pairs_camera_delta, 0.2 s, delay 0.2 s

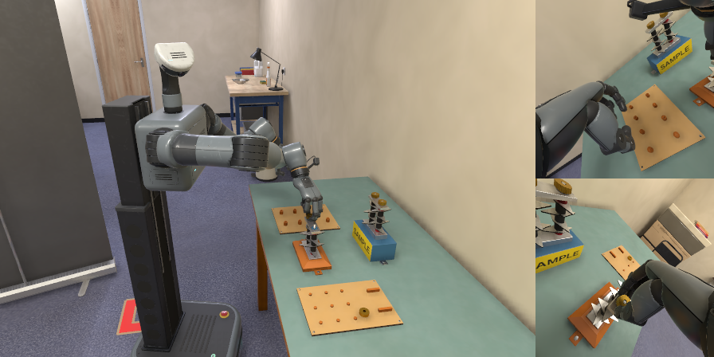R 152 126 1194, 0 92 40, 40 37 -84, 20, tips 16 26 124, 25 61 124, 6 64 124, -14 43 56. L 83 -13 1390, 0 92 40, -99 6 -15, 15, tips 17 -25 108, 26 -69 109, 6 -44 75, -13 -40 67. Base. Camera 754, 0 -91 -40

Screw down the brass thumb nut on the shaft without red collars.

R: position x=-1 y=-1 z=-1 rotation rx=+0.0 ry=-1.4 rz=-0.6 grip=+6 thumb thumb_x=+0 thumb_y=-4 thumb_z=+0 index index_x=+0 index_y=+4 index_z=+0 middle middle_x=+0 middle_y=+4 middle_z=+0 ring ring_x=+0 ring_y=+0 ring_z=+0 | L: position x=-1 y=+0 z=+0 thumb thumb_x=+0 thumb_y=+1 thumb_z=+0 index index_x=+0 index_y=+1 index_z=+0 middle middle_x=+0 middle_y=+0 middle_z=+0 ring ring_x=+0 ring_y=+0 ring_z=-1
